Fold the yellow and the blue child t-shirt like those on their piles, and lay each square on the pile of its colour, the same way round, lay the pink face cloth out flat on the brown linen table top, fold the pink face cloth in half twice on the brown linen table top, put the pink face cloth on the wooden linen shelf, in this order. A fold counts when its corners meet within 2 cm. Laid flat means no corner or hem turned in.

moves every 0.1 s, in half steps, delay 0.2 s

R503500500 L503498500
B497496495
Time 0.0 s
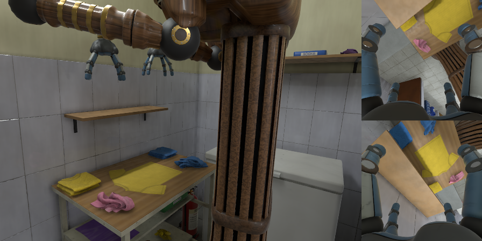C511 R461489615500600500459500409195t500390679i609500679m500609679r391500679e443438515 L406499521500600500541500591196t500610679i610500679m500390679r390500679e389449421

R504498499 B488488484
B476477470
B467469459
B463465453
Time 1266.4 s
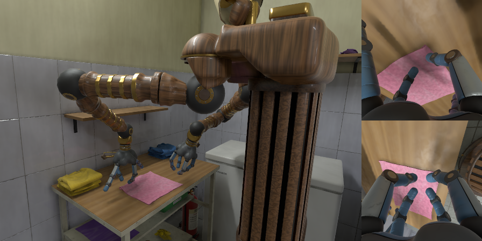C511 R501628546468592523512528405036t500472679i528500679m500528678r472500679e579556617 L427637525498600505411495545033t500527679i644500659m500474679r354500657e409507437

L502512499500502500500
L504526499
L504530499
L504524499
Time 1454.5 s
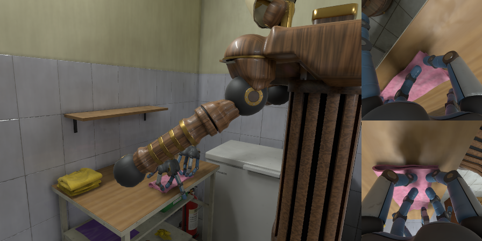C511 R512645568480594473518476405034t500473679i527499679m500526679r473500678e615537623 L482647524489599508437499422013t500518675i631500669m500486674r370500671e460577418

Ri506497503 Lt500503502i492500504m500496502r496500497
Rt500496502 Li498500501m500496502r493500495
L502500499t500502501i505500497m500496502r491500494
Ri506498503 Lt500502501i510500494m500497502r490500493
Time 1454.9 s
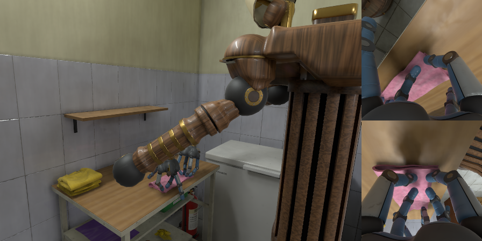C511 R512645568480594473518476405034t500473679i527499679m500526679r473500678e615537623 L482646524489599508436499423018t500520677i622500674m500483676r372500672e459577418

Li511500493m500497502r491500493
Lt500502501i509500494r493500495
Rt500496502 Li508500495m500497501r495500496
R499504498 Lt500502501i506500496r495500496
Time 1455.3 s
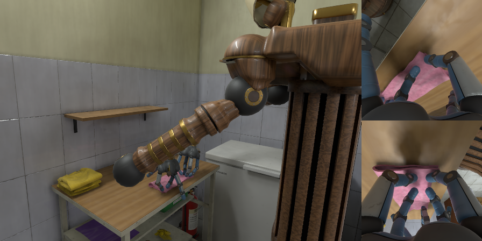C511 R512645568480594473518476405034t500473679i527500679m500526679r473500678e615537623 L482646524489599508436499423021t500521677i634500667m500480677r362500665e460577418

R499496498 L502494499t500504501i505500496m500495501r496500497
R502488499 L502488499t500508501i505500496m500491501r497500497
R502480499t500497501 L500484497t500509501i506500495m500489502r497500497
R500474497t500499500 L500482497i505500496m500491501r495500496
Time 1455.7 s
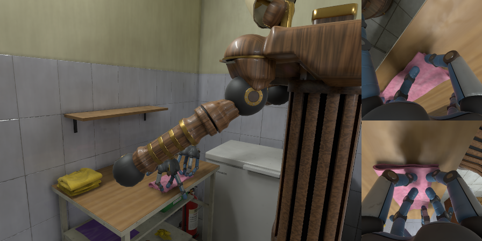C511 R512644568480594473518476405036t500471680i529498681m500526679r473500678e615537623 L482645524489599508436499423030t500525678i641500662m500476678r358500661e459577418

R503472498502498503500t500502499i499501499 L500482497t500504500r495500496
R506472498505498506500t500503498i495502497 L499482496
R508472504503500508500t500503499 L498480497499498498500
R512470508503500508500i496502498e524480504 L494480499498496497500
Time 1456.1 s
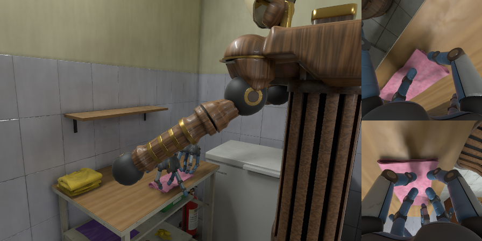C511 R513638568478594474520479404035t500471679i531498681m500526679r473500678e618533624 L482642523489599508436499423045t500532679i645500658m500468679r354500658e458575418

R517472512505500506500 L490482500498496497500
R521474514505500506500 L487484500498496497500r498500498
R524476514505500506500 L484486500499496496500
R526478517505500506500 L484486500500496497500
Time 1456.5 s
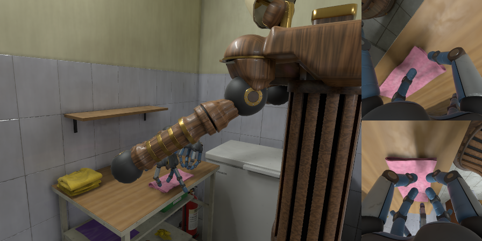C511 R516632571473594477521483404034t500473679i527500679m500526679r473500678e625529624 L480638524491599506439499421046t500532679i645500658m500467679r356500659e457574419

R526482517505500506500 L482488499499496498500e492486506
R524484517505500506500 L483488501498496497500
R522488518504500505500 L484490502
R520492512502500503500 L487494500499498498500
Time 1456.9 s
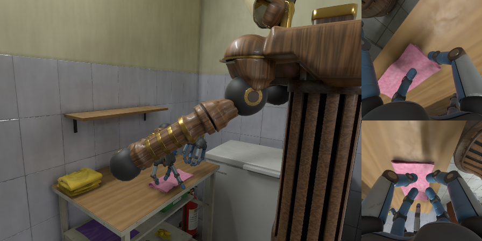C511 R521628576468593481521488403034t500473679i527500679m500526679r473500678e634526624 L476635524494600505441500419046t500532679i645500658m500467679r356500659e456572420

R512494506 L493496498
hold
hold
hold
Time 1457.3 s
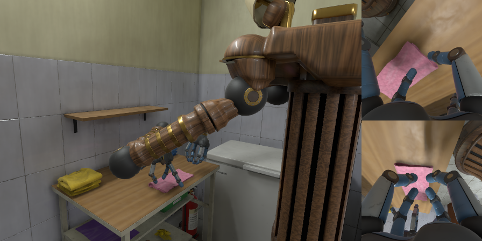C511 R524627578467593482521489403034t500473679i527500679m500526679r473500678e639524624 L475634525494600504442500419046t500532679i645500658m500467679r356500659e456571420

R507500499501500502500t500494500i506500500m500506500r494500501 L507498505t500501500m500499500
R514500502504502505500t500489500i511500500m500512500r488500501 L514496514
R520500502507502505500t500488500i512500500m500513500r488500500 L519496521501500502500
R522500503508500504500 L521496524
R525502506508502504500 L523498525
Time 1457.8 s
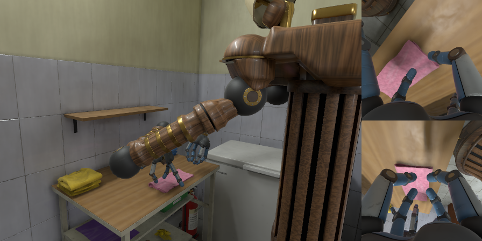C511 R526627579465592484521491403048t500465679i533500679m500533679r466500679e643525623 L477634527494600504442500419047t500533679i645500658m500467679r356500659e456571424

R527500505508502504500 L527498527
R527500505508502504500 L528498529501500502500
R529500505509502505500 L529498530
R531502506509502505500 L532498534
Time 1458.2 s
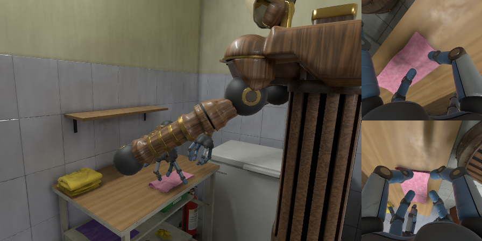C511 R531628581462592490520498402060t500460679i539500679m500540679r461500679e650526621 L482634533494600504442500419047t500533679i645500658m500467679r356500659e458572432

R532502505509502505500 L531498536e508496545
R532502505509502505500 L531500536503500500500e508494545
R532502505509502505500 L534500537
R533500507511502507500 L534500537501500502500
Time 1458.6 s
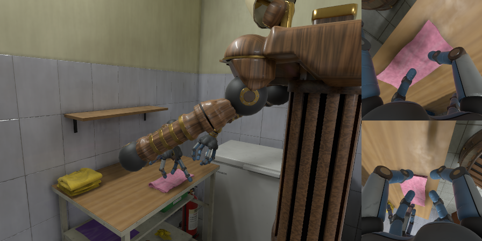C511 R538629583458591497519505402060t500460679i539500679m500540679r461500679e660528618 L488634542493600505442500418047t500533679i645500658m500467679r356500659e459571441

R533500507511502507500 L535500538
R533502507511502504500 L534502540
R533502507511502504500 L534504537
R533502507511502507500 L531506536503500500500
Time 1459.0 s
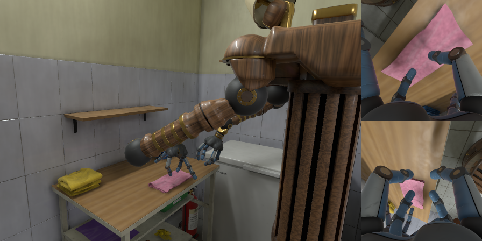C511 R545629585454589504517513402060t500460679i539500679m500540679r461500679e671531612 L496634551492600505442499418047t500533679i645500658m500467679r356500659e463571452

R531502506511502507500 L530506535
R529502505509502505500 L530504532
R529500505509502505500 L528506529501502502500
R529502505508502504500 L525508526e515494532
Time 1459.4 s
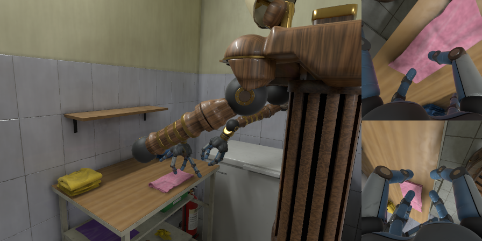C511 R552630588450586512515522403060t500460679i539500679m500540679r461500679e682534606 L503635559492600505442500418047t500533679i645500658m500467679r356500659e468572461

R527502505508502504500 L523510523503500500500e514496527
R524500504508502504500 L519514521
R521500504507502505500 L515520516
R520500502505502503500 L516520513
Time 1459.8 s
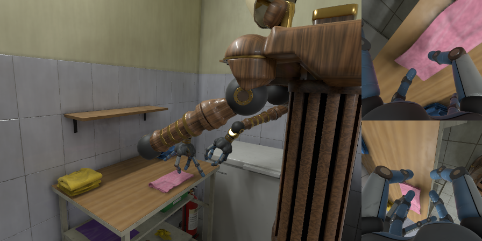C511 R558630589447583518513528405060t500460679i539500679m500540679r461500679e690536599 L508638566492599506442500419047t500533679i645500658m500467679r356500659e471571467

R517500502505502503500 L511518511
R509498498504500502500 L507510505
R503500498
hold
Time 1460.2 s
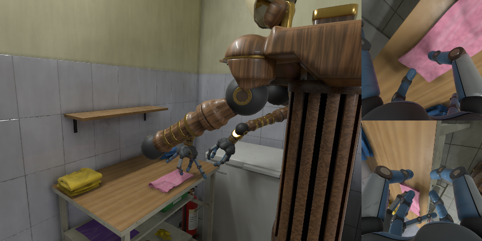C511 R561630591445581522510532406060t500460679i539500679m500540679r461500679e696537594 L511642569492599506442500419047t500533679i645500658m500467679r356500659e474573470

hold
L502502499
L503506500
L504510502
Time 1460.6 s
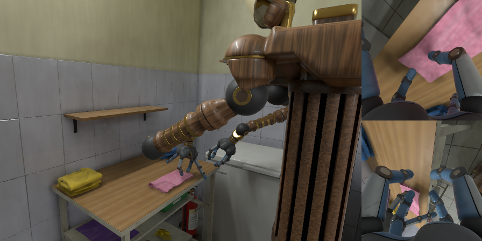C511 R561631591445581522511532406060t500460679i539500679m500540679r461500679e695537594 L511643569492599506442500419047t500533679i645500658m500467679r356500659e474573469

L502510503
L501510502
L503508500
hold
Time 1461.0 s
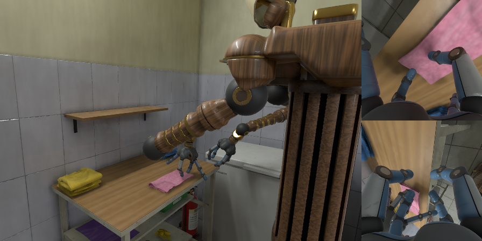C511 R561631591445581522511532406060t500460679i539500679m500540679r461500679e695537594 L511645570492599506442500419047t500533679i645500658m500467679r356500659e475574470

hold
hold
L500502497
L499504498m501500500
L499506498
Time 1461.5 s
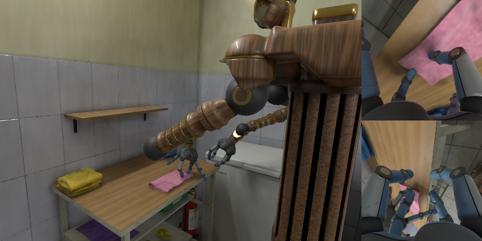C511 R561630591445581522511532406060t500460679i539500679m500540679r461500679e695537594 L512646570492599506442500419047t500533679i645500658m500467679r356500659e475574470

hold
R500498497
hold
Lt500500501
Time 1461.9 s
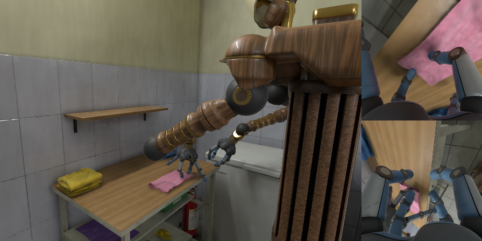C511 R561630591445581522511532406060t500460679i539500679m500540679r461500679e695537594 L511647570492599506442500419047t500533679i645500658m500467679r356500659e475574470

Lm500499501
L500504497
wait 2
L499504496t500497500m500502500r498500498
Lt500494500m500505500
L498504494
L498504491t500494500m500505500
L498504491t500494500m500505500
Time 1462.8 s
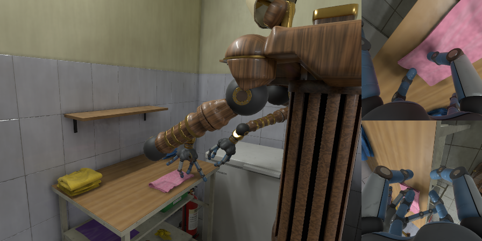C511 R561630591445581522511532406060t500460679i539500679m500540679r461500679e695537594 L511647570492599506442500419039t500528679i645500658m500470679r357500660e475574470

L497504492t500495500m500505500
L498504494t500494500m500505500
L498504494t500495500m500505500
L497504492t500495500m500505500
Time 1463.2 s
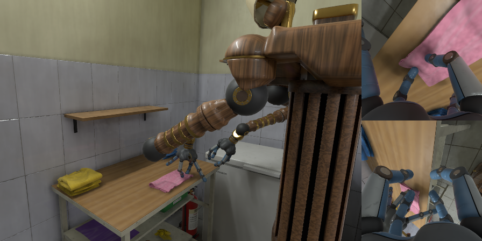C511 R561630591445581522511532406060t500460679i539500679m500540679r461500679e695537594 L510647569492599506442500419027t500522679i645500658m500476679r357500660e475575469

L498504491t500494499m500504500
L499504493t500495500m500504500
L498504494t500495500m500505500
L497504492t500495500
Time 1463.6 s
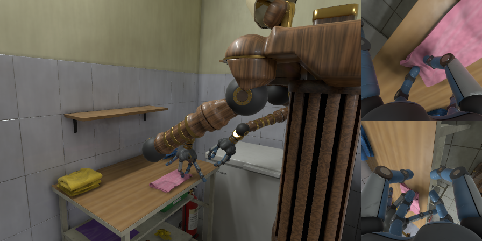C511 R561630591445581522511532406060t500460679i539500679m500540679r461500679e695537594 L510647568492599507442500419016t500516679i645500658m499480679r357500660e474575468

L498504491t500495500m500505500
L499504493t500495500m501506500
L497504492t500494499m501501499
L497506492t500497498m501505497
